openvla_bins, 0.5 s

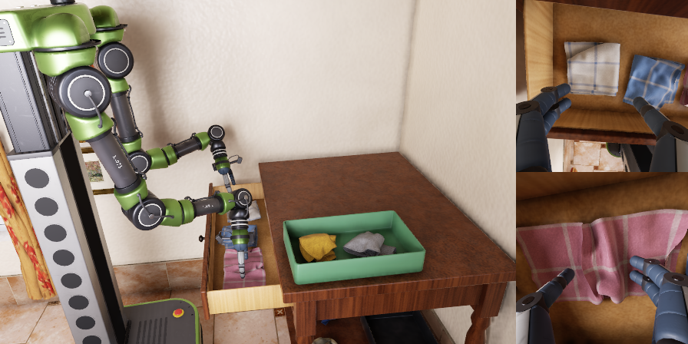R -54 329 1376, 5 90 43, -3 -43 90, 79, tips 0 -49 146, 12 47 146, -12 48 146. L -116 70 1663, 26 86 43, 8 43 -90, 90, tips 0 54 146, 12 -53 147, -12 -52 147. Base. Camera 1542, -5 -90 -43

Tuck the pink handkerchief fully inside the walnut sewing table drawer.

128 133 129 129 128 128 161 128 128 128 128 128 128 128 128 128 128 128 128 128 128 128 181 128 128 128 128 128 128 128 128 128 128 128 128
